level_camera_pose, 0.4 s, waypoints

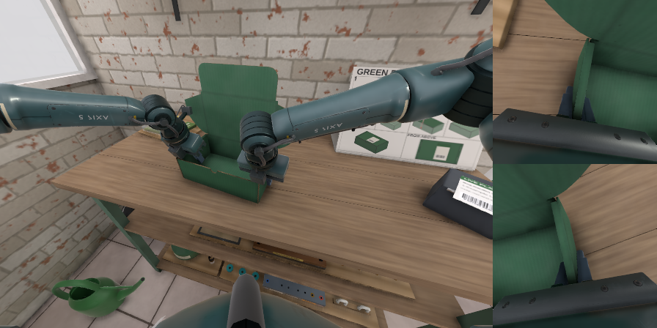R 56 325 342, 17 91 38, 91 0 -41, 10. L -161 324 445, 18 90 39, 90 1 -43, 10. Base. Head 0 38. Camera 350, 0 62 79, 100 0 0
R514581336517591538591500459010 L460581361518590539590501457010 B500500500 E500500

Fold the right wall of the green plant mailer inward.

R509582332522591535585500448024 L457581364521590537585502447023
